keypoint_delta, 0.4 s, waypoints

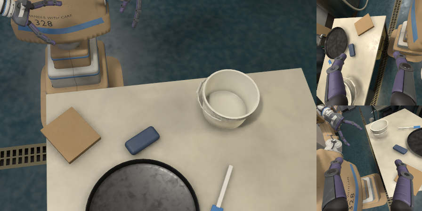R -325 1066 894, 83 55 10, -9 31 -95, 126, tips 0 -74 146, 0 74 147. L -71 1151 1009, -35 78 -51, -40 37 84, 119, tips 0 69 148, 0 -67 149. Camera 1529, 3 88 47, 100 -4 0

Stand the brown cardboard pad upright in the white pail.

R501500500499500501499500501 L513514474447462526471510507t500503498i500495498
